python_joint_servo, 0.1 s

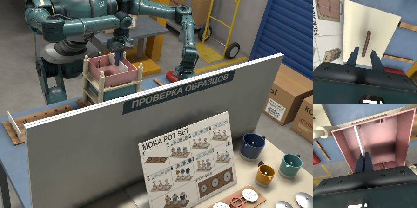R joints 103 11 -90 104 -76 90 -87, 351 31 227, -2 -1 -100, 0 -100 1, 3. L joints 93 50 -105 85 93 -76 -55, 517 302 94, 1 0 -100, -100 -1 -1, 36. Torso joints 358. Base. Camera 1571 -776 1067, -61 54 -58, 58 80 14
right.servo_j([1.800, 0.193, -1.572, 1.814, -1.327, 1.563, -1.525])
right.gripper.move(0.003)
left.servo_j([1.618, 0.871, -1.841, 1.489, 1.620, -1.331, -0.956])
left.gripper.move(0.036)
torso.move(0.358)
base.move(0.000, 0.000, 0.000)

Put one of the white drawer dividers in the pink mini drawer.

right.servo_j([1.773, 0.192, -1.596, 1.826, -1.360, 1.538, -1.518])
right.gripper.move(0.000)
